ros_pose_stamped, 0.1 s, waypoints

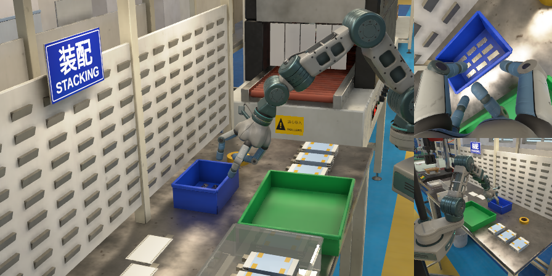R 399 559 119, 29 34 -90, -58 -69 -44, 21, tips 0 -56 157, 60 0 158, 0 -16 129, -60 0 158. Camera -1061 1269 798, 87 -36 -34, -40 -92 -3
pose: {position: {x: 0.3987, y: 0.5592, z: 0.1189}, orientation: {x: -0.915, y: 0.334, z: -0.078, w: 0.213}}
gripper: {position: 0.0208}
thumb: {thumb_x: 0.0000, thumb_y: -0.0560, thumb_z: 0.1574}
index: {index_x: 0.0598, index_y: 0.0000, index_z: 0.1575}
middle: {middle_x: 0.0000, middle_y: -0.0162, middle_z: 0.1292}
ring: {ring_x: -0.0598, ring_y: 0.0000, ring_z: 0.1575}

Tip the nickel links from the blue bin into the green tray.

pose: {position: {x: 0.3985, y: 0.5651, z: 0.0997}, orientation: {x: -0.913, y: 0.339, z: -0.080, w: 0.213}}
gripper: {position: 0.0214}
thumb: {thumb_x: 0.0000, thumb_y: -0.0558, thumb_z: 0.1573}
index: {index_x: 0.0599, index_y: 0.0000, index_z: 0.1580}
middle: {middle_x: 0.0000, middle_y: -0.0165, middle_z: 0.1293}
ring: {ring_x: -0.0599, ring_y: 0.0000, ring_z: 0.1580}
